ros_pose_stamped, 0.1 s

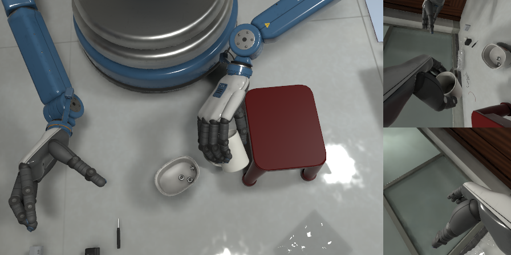R 726 -201 411, 82 57 8, 49 -76 43, 136, tips 21 -16 175, 30 148 177, 6 149 178, -18 150 173, -40 147 146. L 609 188 287, 70 23 -67, -48 85 -21, 69, tips 22 -22 177, 30 -113 178, 6 -112 178, -18 -106 173, -39 -108 155. Camera 839 87 1155, -32 1 -95, 9 100 -2
right_pose: {position: {x: 0.7264, y: -0.2012, z: 0.4112}, orientation: {x: -0.586, y: -0.342, z: -0.732, w: 0.057}}
right_gripper: {position: 0.1363}
right_thumb: {thumb_x: 0.0212, thumb_y: -0.0155, thumb_z: 0.1753}
right_index: {index_x: 0.0299, index_y: 0.1484, index_z: 0.1770}
right_middle: {middle_x: 0.0056, middle_y: 0.1491, middle_z: 0.1780}
right_ring: {ring_x: -0.0178, ring_y: 0.1497, ring_z: 0.1727}
right_little: {little_x: -0.0399, little_y: 0.1470, little_z: 0.1459}
left_pose: {position: {x: 0.6086, y: 0.1882, z: 0.2873}, orientation: {x: -0.272, y: 0.873, z: 0.007, w: 0.404}}
left_gripper: {position: 0.0692}
left_thumb: {thumb_x: 0.0218, thumb_y: -0.0217, thumb_z: 0.1765}
left_index: {index_x: 0.0303, index_y: -0.1127, index_z: 0.1780}
left_middle: {middle_x: 0.0059, middle_y: -0.1118, middle_z: 0.1777}
left_ring: {ring_x: -0.0176, ring_y: -0.1056, ring_z: 0.1727}
left_little: {little_x: -0.0390, little_y: -0.1082, little_z: 0.1548}

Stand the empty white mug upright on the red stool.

right_pose: {position: {x: 0.7264, y: -0.2014, z: 0.4113}, orientation: {x: -0.586, y: -0.342, z: -0.732, w: 0.057}}
left_pose: {position: {x: 0.5991, y: 0.2147, z: 0.2940}, orientation: {x: -0.325, y: 0.881, z: -0.005, w: 0.343}}
left_gripper: {position: 0.0542}
left_thumb: {thumb_x: 0.0223, thumb_y: -0.0498, thumb_z: 0.1715}
left_index: {index_x: 0.0292, index_y: -0.0930, index_z: 0.1751}
left_middle: {middle_x: 0.0057, middle_y: -0.1026, middle_z: 0.1758}
left_ring: {ring_x: -0.0176, ring_y: -0.1054, ring_z: 0.1726}
left_little: {little_x: -0.0390, little_y: -0.1080, little_z: 0.1548}
